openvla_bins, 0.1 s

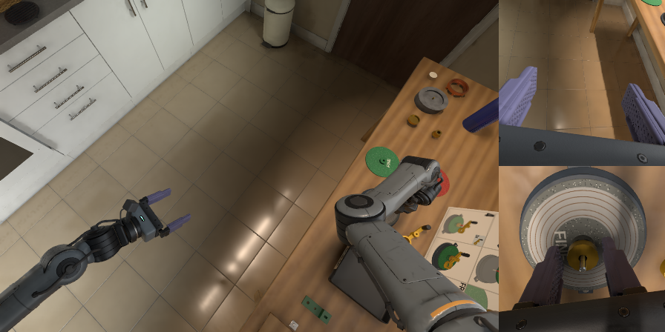R 499 146 884, 0 36 93, 86 47 -18, 44. L -220 119 717, 66 -33 67, 66 68 -31, 94. Camera 930, 0 -37 -93

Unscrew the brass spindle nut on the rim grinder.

128 128 128 128 131 132 11 128 128 128 128 128 128 255
